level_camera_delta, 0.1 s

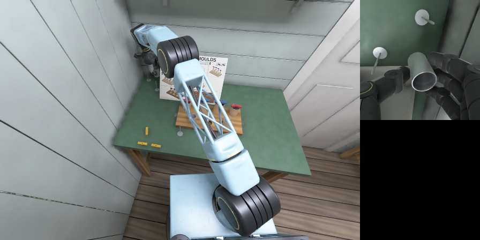R -175 653 907, 16 97 19, 8 -20 98, 35, tips 0 -27 175, 30 20 176, 0 31 179, -30 19 176. Base. Camera 745, 0 82 58, 100 0 0

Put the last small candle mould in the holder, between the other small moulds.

R496465488500500500485t500509497i500500500m500485496r500500500 B500500500
